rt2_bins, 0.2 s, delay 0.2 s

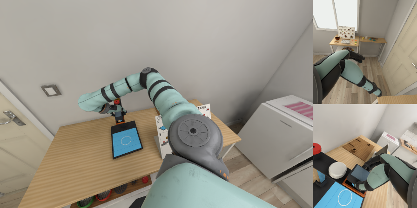R 472 -368 285, 27 -21 -94, -64 -77 -1, 37, tips 13 14 105, 18 64 105, 3 64 105. L 434 302 602, 64 -40 -65, -43 -89 13, 81, tips 13 10 103, 18 -89 104, 3 -89 105. Base. Head -60 37. Camera 38 -76 721, 39 -69 -60, -87 -50 1

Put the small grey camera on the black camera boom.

0 128 128 127 128 128 130 183 128 128 128 128 128 128 128 128 128 128 128 128 128 128 128 0 128 128 128 128 128 128 128 128 128 128 128 128 128 128
